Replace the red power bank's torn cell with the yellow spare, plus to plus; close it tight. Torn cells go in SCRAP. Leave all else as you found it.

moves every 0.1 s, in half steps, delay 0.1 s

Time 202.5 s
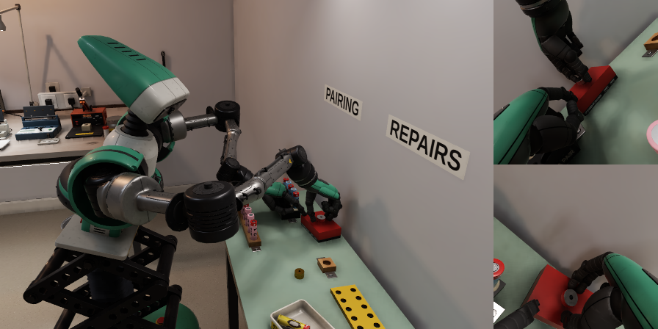C522 R551637486500600500595500530033t515523624i524571626m506571625r490540566l479539558e483586404 L527646498538592495408538511000t533422594i529394623m505460565r490462558l478463554e481592587

R497474501 L500474500i500497499
Li501493498
R500500500 Li501493498
hold
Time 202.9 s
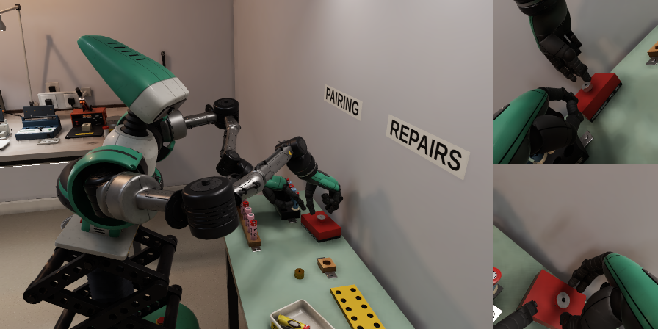C522 R550632486500600500595500530036t515521625i524572625m506572625r490540566l478539559e483585404 L527641498537593495408537511000t533422594i529393622m505460565r490462558l478463554e480589588

R501506503t500502500m500499500 L500508500i500498499e502496496
R503520508t500507499i500498500m500497499r500500499 L500524500
R505532509t500502500i500499500m500498500r500499500e507508509 L503534499
R505532504t500503499r499500500e504504506 L503532499
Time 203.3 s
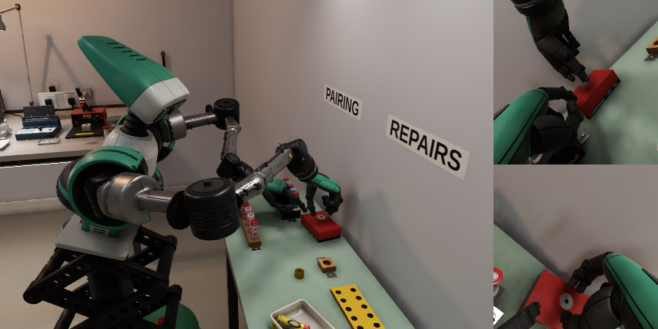C522 R551635487500600500595500531031t515525624i524572625m506571625r490540566l478539559e484585405 L527645498537593495408537511000t533422594i529390621m505460565r490462558l478463554e480590587

R501520503t500498500i500499500r500500501 L498522499
R497510501
Li500503501
Li500504502
